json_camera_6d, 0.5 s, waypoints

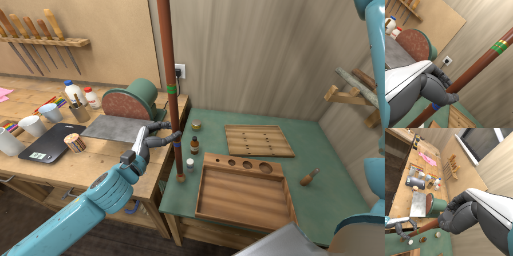R -50 -241 223, -2 72 69, -68 -51 52, 23, tips 15 27 124, 21 65 125, 4 65 125. L -56 4 463, 86 -29 43, 51 59 -63, 24, tips 15 -25 125, 17 -64 125, 4 -65 125. Base. Head -22 44. Camera 638, 0 -72 -69
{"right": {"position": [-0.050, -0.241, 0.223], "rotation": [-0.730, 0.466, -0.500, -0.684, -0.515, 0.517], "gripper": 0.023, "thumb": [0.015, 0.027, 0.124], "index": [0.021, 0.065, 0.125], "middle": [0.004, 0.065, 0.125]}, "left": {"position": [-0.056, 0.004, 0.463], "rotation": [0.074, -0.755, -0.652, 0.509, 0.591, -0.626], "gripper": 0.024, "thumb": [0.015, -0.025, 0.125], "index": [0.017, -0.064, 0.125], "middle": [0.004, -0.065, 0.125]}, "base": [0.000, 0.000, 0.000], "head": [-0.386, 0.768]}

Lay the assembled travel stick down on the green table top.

{"right": {"position": [-0.050, -0.242, 0.222], "rotation": [-0.730, 0.466, -0.500, -0.684, -0.514, 0.518], "gripper": 0.008, "thumb": [0.017, 0.047, 0.118], "index": [0.020, 0.052, 0.121], "middle": [0.004, 0.058, 0.123]}, "left": {"position": [-0.054, 0.001, 0.462], "rotation": [0.073, -0.754, -0.653, 0.509, 0.591, -0.626], "gripper": 0.033, "thumb": [0.015, -0.022, 0.124], "index": [0.020, -0.071, 0.125], "middle": [0.004, -0.070, 0.125]}, "base": [0.000, 0.000, 0.000], "head": [-0.386, 0.768]}
